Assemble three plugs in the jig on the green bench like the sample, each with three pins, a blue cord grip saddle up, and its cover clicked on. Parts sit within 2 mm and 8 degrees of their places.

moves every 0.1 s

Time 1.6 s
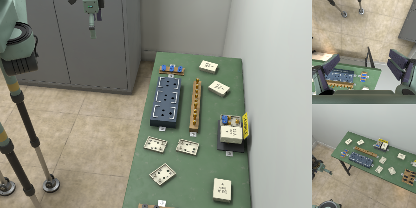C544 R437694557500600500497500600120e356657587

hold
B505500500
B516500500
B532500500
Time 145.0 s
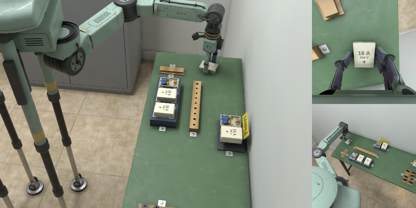C544 R555743563500600500541500591062e467684582

hold
hold
hold
hold
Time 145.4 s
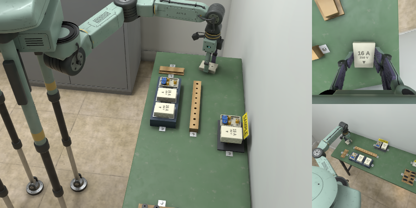C544 R556743563500600500541500591053e467684582

hold
hold
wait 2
R499492499500502500500
R497483497500506500500e498489500
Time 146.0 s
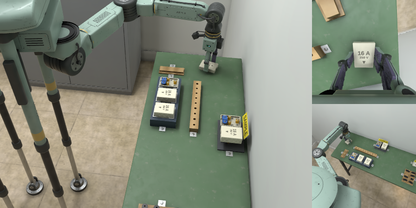C544 R555740562500600500543500590053e467684582

R491471493500516500500e493483502
R485464488500527500500e491481503
R481471485500534500500e489487505
R480483484500538501500e488495506
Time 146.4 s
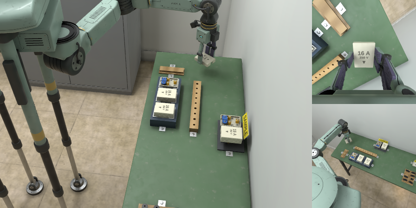C544 R548728557501600501576499565053e463677583

R479494483500539501500e488502507
R480499484499538501500e488504507
R479501484499538501500e490503506
R479501483500539501500e490504506
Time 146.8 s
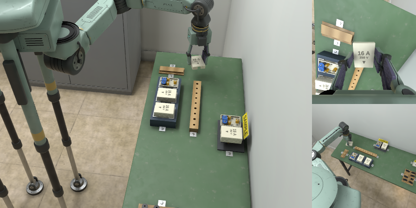C544 R539727550500600500599500512053e458678586

R480500483500538500500e491504505
R479500484500539500500e491505505
R480500484500538501500e493505504
R480500483500538501500e493505504
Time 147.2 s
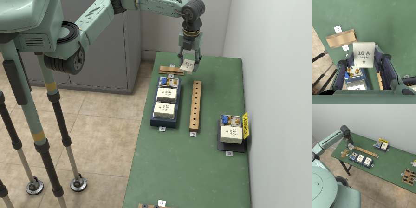C544 R530727543500600501589500455053e454680589

R480500483499538501500e493506504
R479500483499539500500e493507504
R479500484500538500500e493506504
R479500484500538500500e493496502
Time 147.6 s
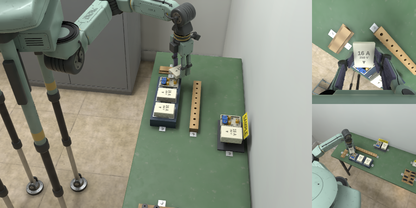C544 R521727536501600500549500413053e451682590

R480500484500538501500e493488501
R480500484500537501500e495494501
R482500486500533501500e497503502
R485500488499528500500e498505501
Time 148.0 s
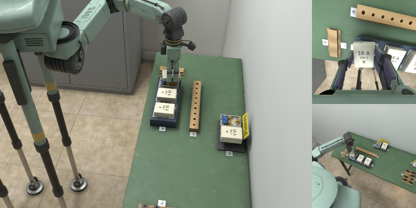C544 R513727529500600500499500400053e449680591

R491500493499517500500e498503501
R496500496500509500500e501503500
R499501499
R500502499
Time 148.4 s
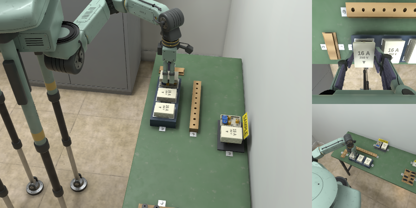C544 R511727528500600500486500401053e448681591

hold
hold
hold
R500503500498501503500
R500505500495501505500
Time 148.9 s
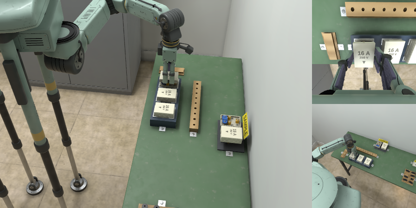C544 R511728527499600499486499401053e449682591

R501506500
R500505500498500501500
R500504499
R500504500
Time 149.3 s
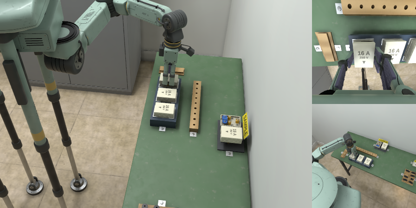C544 R511730527496600495486494401053e449685592

R502503501
R503501502
R502501501503500498500
R499502500505500495500
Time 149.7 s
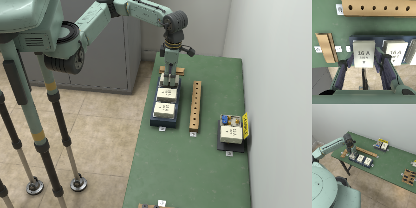C544 R512731528496600496485496401053e449685591

R499503499504500496500
hold
hold
R500504500500500500500
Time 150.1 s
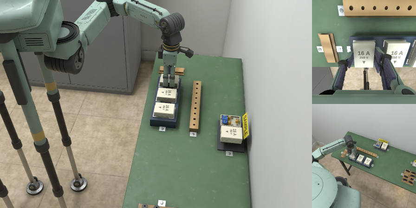C544 R511732528500600500485500401053e449684591

R499507500
R499509500
R500510500e498501501
R500510500
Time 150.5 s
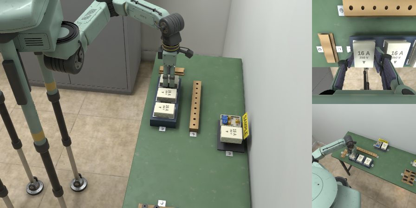C544 R511732527500600500485500401053e449684591

hold
hold
R500506500
R500502500500500500510
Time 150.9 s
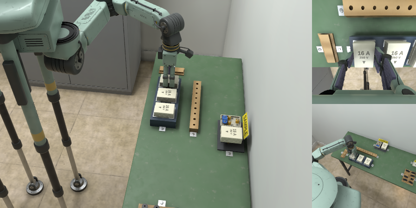C544 R511732527500600500485500401053e449684591

R500501500500500500506
hold
hold
R500499500
R500494500
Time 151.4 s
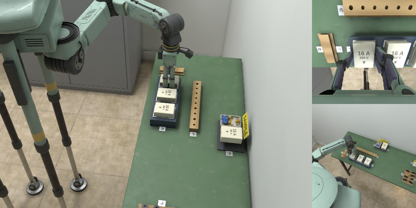C544 R511732528500600500485500401059e449684592

R499486500
R492474501e494483500
R485463502500500500521e484464500
R482458502e481462499
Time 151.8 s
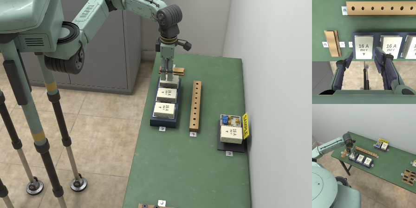C544 R508722528501600500485500401060e445675592

R485460502e486474498
R492470501e493485498
R497481501
R500492500
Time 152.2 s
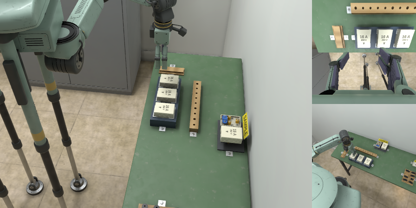C544 R504708528501600500485500401080e441667591

R500498500
hold
hold
hold
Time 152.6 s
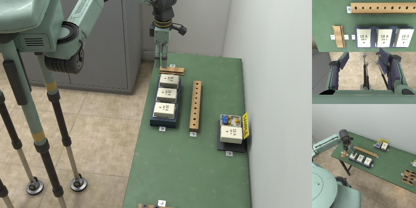C544 R504708528500600500485500401080e441667591

hold
hold
hold
hold
